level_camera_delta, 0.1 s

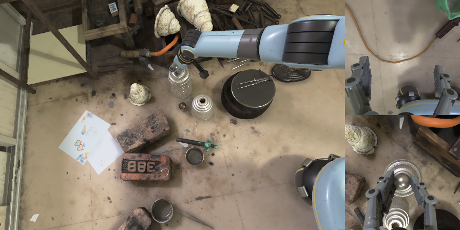R -57 741 472, -28 93 24, 64 0 76, 30. L 79 586 -473, 3 100 0, -18 0 98, 104. Camera 931, -10 94 34, 99 11 0

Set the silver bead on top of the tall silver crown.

R500502500500501500493 L500500500
